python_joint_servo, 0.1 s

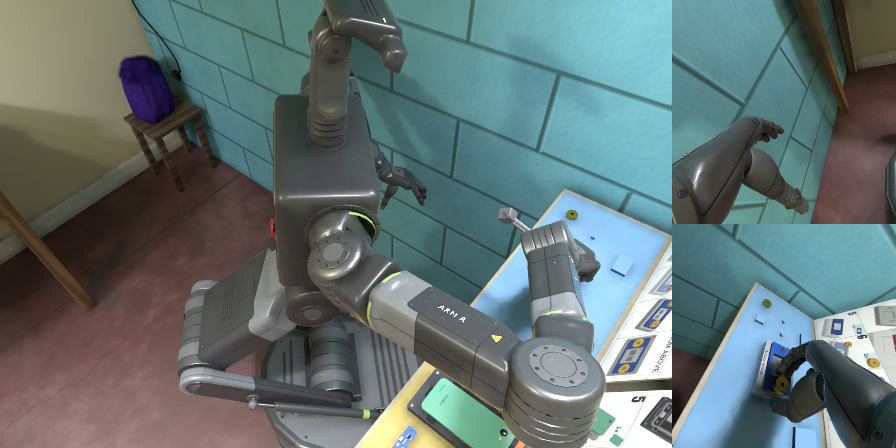R joints 118 52 -119 125 61 -48 58, 459 -142 845, 0 -1 -100, 87 49 -1, 36, tips 14 21 124, 23 72 126, 6 73 125, -10 40 66, -21 39 59. L joints 45 84 -110 131 -27 -51 110, 238 324 611, 0 0 -100, -100 0 0, 96, tips 15 12 123, 21 -106 124, 4 -106 125, -13 -107 122, -28 -104 102. Torso joints 195. Base. Camera 51 -672 1688, -1 66 -75, 99 -8 -9
right.servo_j([2.063, 0.904, -2.075, 2.189, 1.057, -0.838, 1.005])
right.gripper.move(0.036)
right.move_thumb(0.014, 0.021, 0.124)
right.move_index(0.023, 0.072, 0.126)
right.move_middle(0.006, 0.073, 0.125)
right.move_ring(-0.010, 0.040, 0.066)
right.move_little(-0.021, 0.039, 0.059)
left.servo_j([0.784, 1.464, -1.923, 2.291, -0.466, -0.890, 1.918])
left.gripper.move(0.096)
left.move_thumb(0.015, 0.012, 0.123)
left.move_index(0.021, -0.106, 0.124)
left.move_middle(0.004, -0.106, 0.125)
left.move_ring(-0.013, -0.107, 0.122)
left.move_little(-0.028, -0.104, 0.102)
torso.move(0.195)
base.move(0.000, 0.000, 0.000)

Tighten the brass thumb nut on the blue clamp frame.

right.servo_j([2.120, 0.920, -2.155, 2.093, 1.394, -0.627, 0.421])
right.move_thumb(0.015, 0.021, 0.124)
right.move_middle(0.006, 0.074, 0.125)
right.move_ring(-0.010, 0.040, 0.065)
left.servo_j([0.784, 1.462, -1.923, 2.289, -0.466, -0.889, 1.919])
